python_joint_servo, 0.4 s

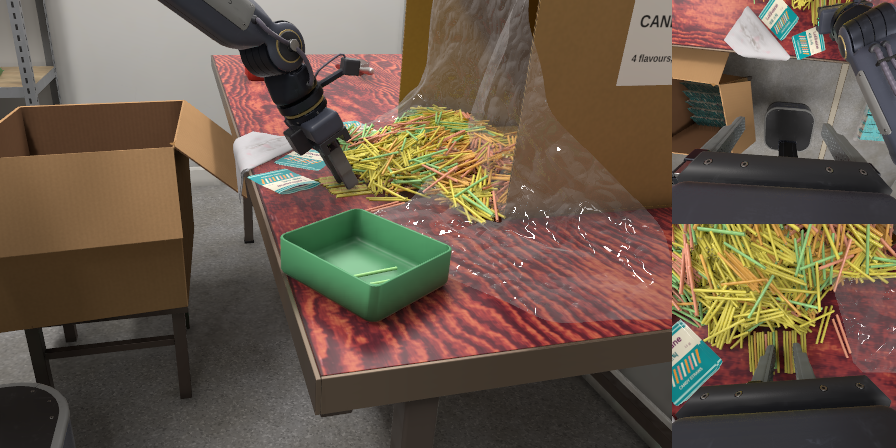R joints -15 83 -11 48 -27 26 22, 736 -30 20, 50 5 -86, 19 -98 5, 24. L joints -23 31 0 84 -19 74 30, 482 88 312, 0 0 -100, 0 -100 0, 110. Torso joints 516. Camera 510 -852 327, 23 88 -41, 97 -24 3
right.servo_j([-0.269, 1.453, -0.185, 0.830, -0.479, 0.455, 0.380])
right.gripper.move(0.024)
left.servo_j([-0.401, 0.539, 0.003, 1.471, -0.337, 1.290, 0.523])
left.gripper.move(0.110)
torso.move(0.516)

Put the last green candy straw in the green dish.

right.servo_j([-0.277, 1.443, -0.199, 0.870, -0.482, 0.427, 0.396])
left.servo_j([-0.400, 0.539, 0.003, 1.470, -0.337, 1.290, 0.523])
